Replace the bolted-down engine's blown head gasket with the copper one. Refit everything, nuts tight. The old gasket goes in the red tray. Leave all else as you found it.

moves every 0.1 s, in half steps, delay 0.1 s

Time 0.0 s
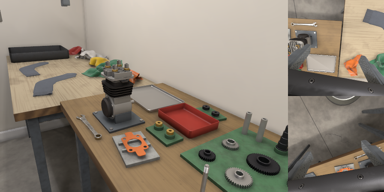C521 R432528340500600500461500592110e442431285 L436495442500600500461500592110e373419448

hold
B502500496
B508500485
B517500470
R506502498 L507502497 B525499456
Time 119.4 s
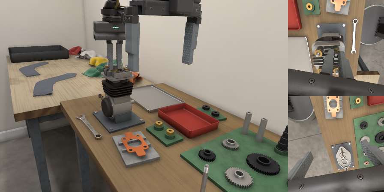C521 R512522341500600500584500554110e506430283 L483538401500600501408500460012e446440442

L500500500499382498500
L500500500500382500500e502514510
L500500500500384500500
L500500500500384500500
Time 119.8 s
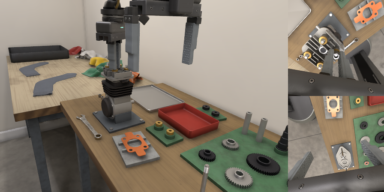C521 R512522341500600500584500554110e506430283 L483538401500600500471500404012e447444445

L500500500500384500500e505522511
L500500500500384500500e500506506
L500500500500382500500e498492496
L500500500500384500500
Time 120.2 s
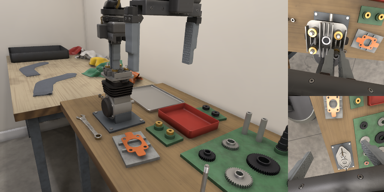C521 R512522341500600500584500554110e506430283 L483538401500600500554500416012e448448447

L500500500500382500500e500500500
L500500500500384500500e499496498
L500500500500384500500e500500500
L500500500500382500500e500500500
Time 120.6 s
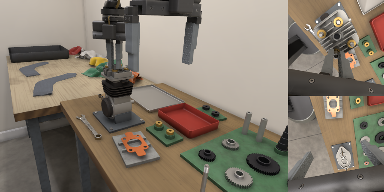C521 R512522341500600500584500554110e506430283 L483538401500600500599500486012e448447447

L500500500500382500500
L500500500500384500500e499496498
L498500501500384500500
L498500501500382500500e500500500
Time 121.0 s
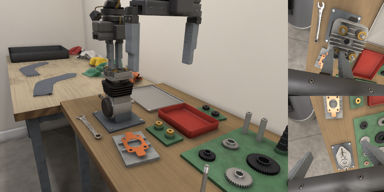C521 R512522341500600500584500554110e506430283 L483538401500600500576500565012e448448447

L498500501500392500500e499496498
L498500501500430500500
hold
hold
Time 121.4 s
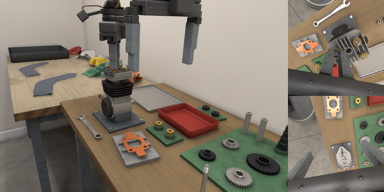C521 R512522341500600500584500554110e506430283 L483538401500600500513500599012e448448447

hold
L500500500500500500510
L500500500500500500509
hold
hold
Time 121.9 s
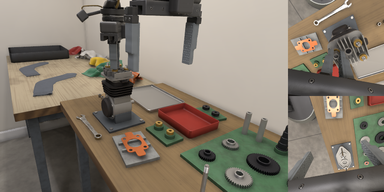C521 R512522341500600500584500554110e506430283 L483538401500600500511500599019e448448447

L500500500500526500500
L498498501500572500500
L498498501500606500500e493474490
L500500500500618500500
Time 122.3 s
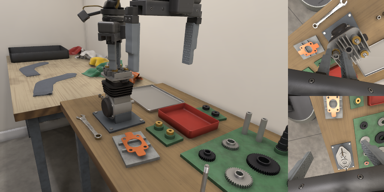C521 R512522341500600500584500554110e506430283 L483538401500600500534500594021e448447447

L500500500500618500500
L500498500500620500500e493472483
L500498500500618500500
L500500500500620500500
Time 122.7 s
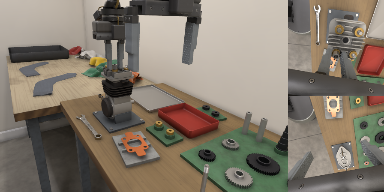C521 R512522341500600500584500554110e506430283 L483538401500600500594500535021e446441444

L497500499500620500500e494474481
L500500500500620500500
L500500500500620500500
L500500500500618500500e493474477
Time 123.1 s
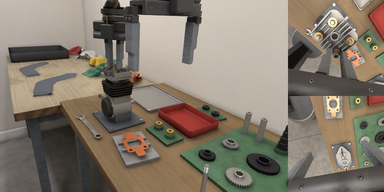C521 R512522341500600500584500554110e506430283 L483538401500600500587500450021e445436439

L498498501500618500500e495484487
L498498501500620500500
L500500500500618500500e499502503
L501500502500618500500e500504506
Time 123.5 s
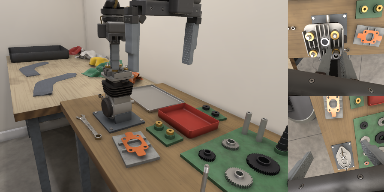C521 R512522341500600500584500554110e506430283 L483538401500600500517500401021e444432436

L501500502500620500500e500502504
L500500500500618500500e502502504
L499500498500618500500
L500500500500618500500e500498500
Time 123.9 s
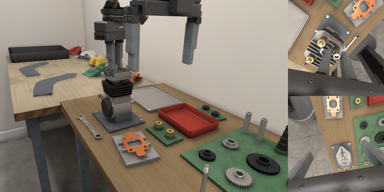C521 R512522341500600500584500554110e506430283 L483538401500600501436500423021e444433437

L500500500500618500500
L498500501500620500500e500504504
L498498501500620500500e500504504
L500500500501620502500e500502504
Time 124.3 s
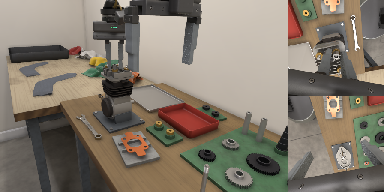C521 R512522341500600500584500554110e506430283 L483538401501600500400501499021e444432436

L500498500500594500500
L500500500500548500500
hold
hold
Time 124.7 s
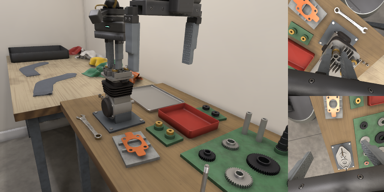C521 R512522341500600500584500554110e506430283 L483538401501600500420500560021e444432436

hold
L498500501500500500479
hold
hold
hold
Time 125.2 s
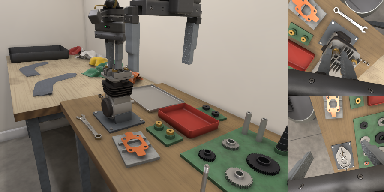C521 R512522341500600500584500554110e506430283 L483538401500600500420500560019e444432436

hold
hold
L500500500500472500500
L500500500500426500500
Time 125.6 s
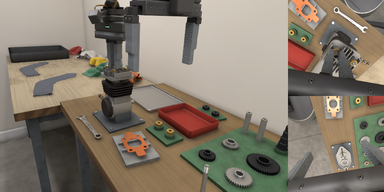C521 R512522341500600500584500554110e506430283 L483538401501600500419500558012e444432436

L500500500500394500500
L500500500500382500500
L500500500498380501500
L500500500498380501500
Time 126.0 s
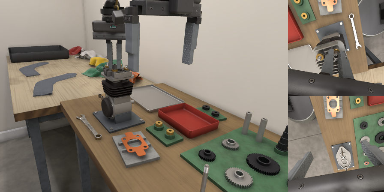C521 R512522341500600500584500554110e506430283 L483538401500600501401500486012e445436440

L500500500500380500500
L500500500500380500500
L500500500500380500500e505522513
L500500500500380500500
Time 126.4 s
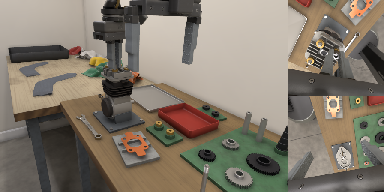C521 R512522341500600500584500554110e506430283 L483538401500600500448500414012e447442444

L500500500500380500500
L500500500500380500500
L500500500500380500500e501506502
L500500500500382500500
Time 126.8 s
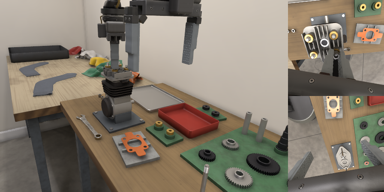C521 R512522341500600500584500554110e506430283 L483538401500600500533500406012e448448447

L500500500502382499500e500498500
L500500500500380500500e499496498
L500500500500380500500e500498500
L500500500500380500500e499498498
